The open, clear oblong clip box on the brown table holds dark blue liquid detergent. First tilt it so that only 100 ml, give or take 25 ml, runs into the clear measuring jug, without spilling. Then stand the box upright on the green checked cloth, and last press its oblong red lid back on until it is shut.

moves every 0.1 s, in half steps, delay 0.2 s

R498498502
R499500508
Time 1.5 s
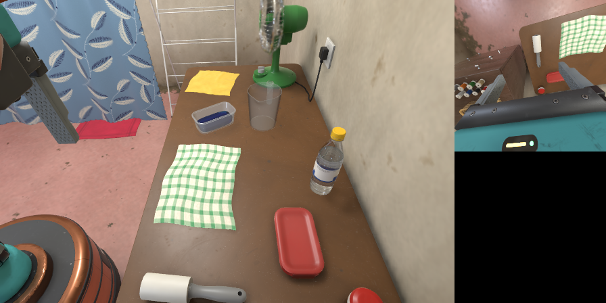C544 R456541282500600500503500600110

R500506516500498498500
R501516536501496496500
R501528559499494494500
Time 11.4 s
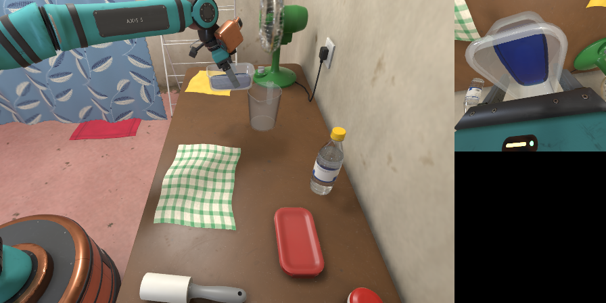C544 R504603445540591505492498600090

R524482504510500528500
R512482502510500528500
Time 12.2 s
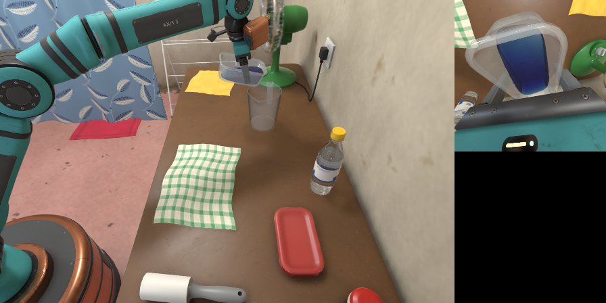C544 R511600446513598515495486599090

R496492499503500509500
R496492499503500507500
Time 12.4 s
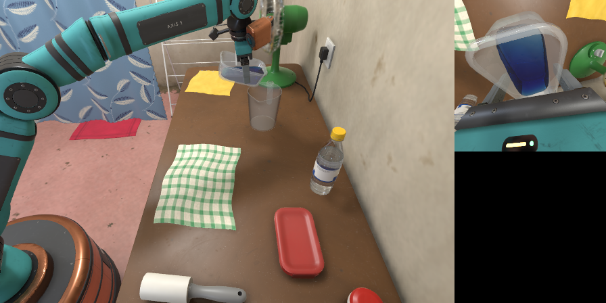C544 R511599446509598516496484599090

R498492498503500509500
R498492498503500507500
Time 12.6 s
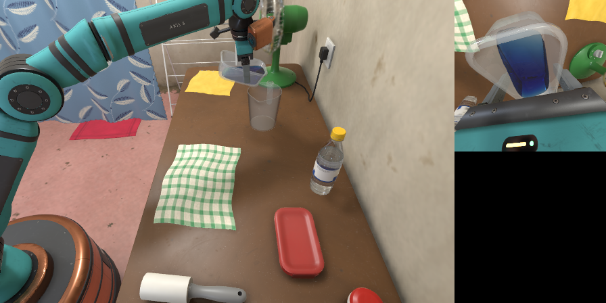C544 R511599446507598517496483599090

R496492497503500509500
R496492497505500507500
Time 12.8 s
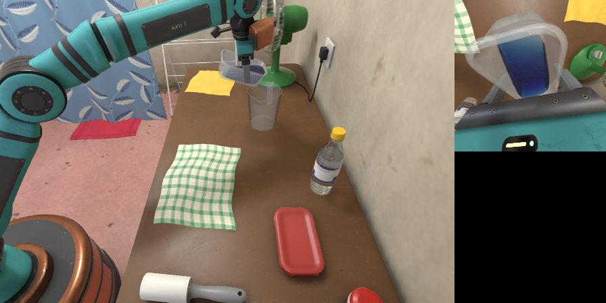C544 R511599446505598518496483598090

R498492498505500509500
R498494498
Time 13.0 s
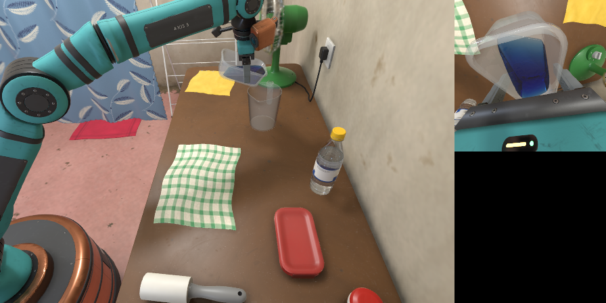C544 R511599446503598518497482598090

R498494498503500509500
R498492498503500507500
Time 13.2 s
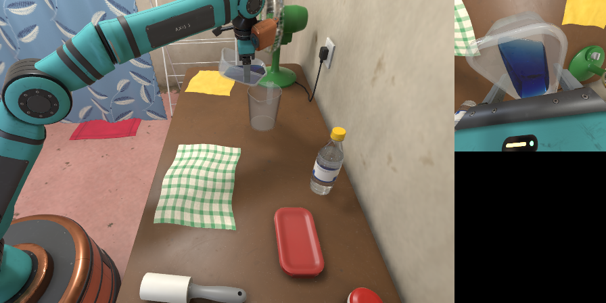C544 R511598446501598520497480598090

R496492497503500509500
R498492498503500507500
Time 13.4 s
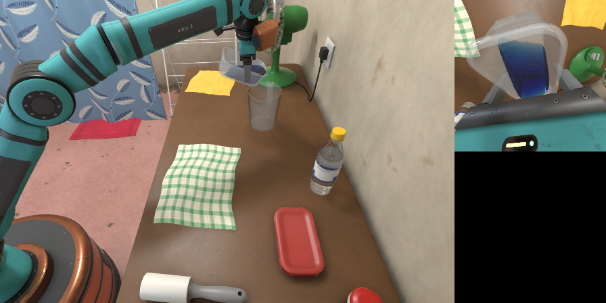C544 R511599446499598520498480598090

R498492498503500509500
R498492498503500507500
